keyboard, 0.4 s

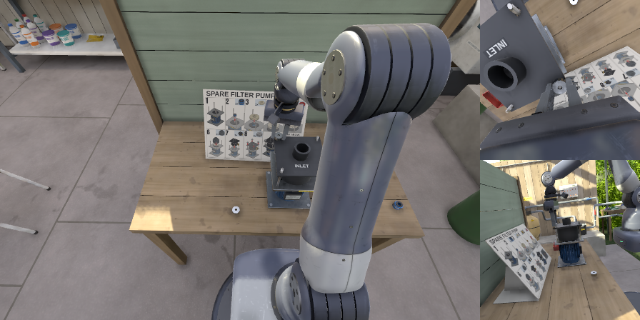R 130 541 496, 0 100 -1, -98 0 22, 25. Base. Camera 799, 0 81 59, 100 0 0

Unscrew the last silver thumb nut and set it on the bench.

> d1 e22 z11
